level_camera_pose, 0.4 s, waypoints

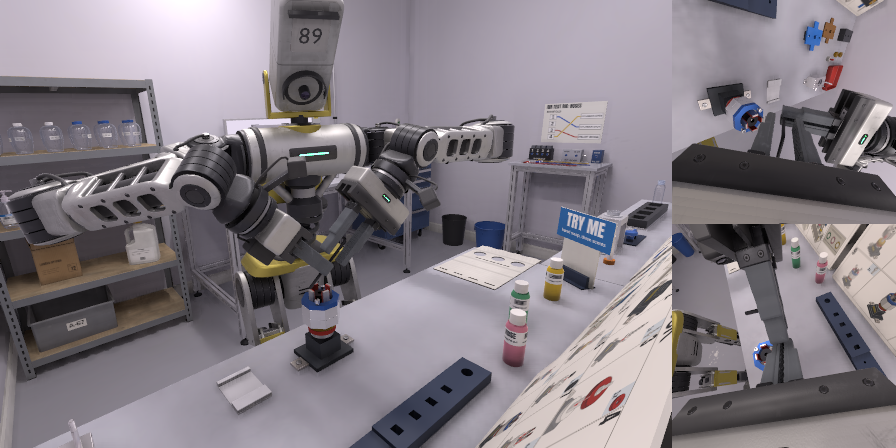R -30 209 497, 62 71 34, 48 0 -87, 3. L -7 193 510, -62 71 -34, -62 -71 -34, 25. Base. Camera 394, -1 28 96, 100 4 0
R493552374562571534548500413003 L498548377438571466438429466025 B500500500

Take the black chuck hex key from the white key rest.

R493552374562571534548500412000 L498548377438571466438429466000
